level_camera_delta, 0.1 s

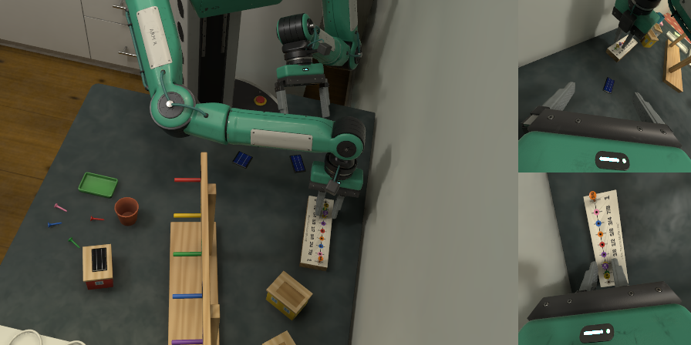R 272 1163 732, -4 96 -26, -99 -1 15, 27. L 227 1116 978, 19 59 -79, -89 -23 -38, 110. Camera 1207, 8 81 58, 99 -10 0

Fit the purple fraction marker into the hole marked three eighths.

R499506500501501499500 L500500500
